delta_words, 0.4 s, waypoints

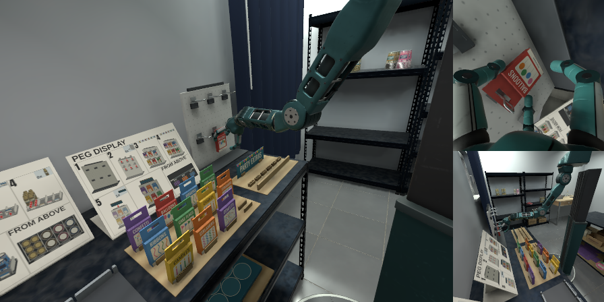R -44 336 993, -55 73 41, -24 34 -91, 88, tips 0 -53 153, 44 25 152, -46 27 153. Base. Camera 462, -4 37 93, 99 11 0

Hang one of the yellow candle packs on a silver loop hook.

R right 41 up 55 near 53 close 1t500500500i501500500m501499500 B500500500
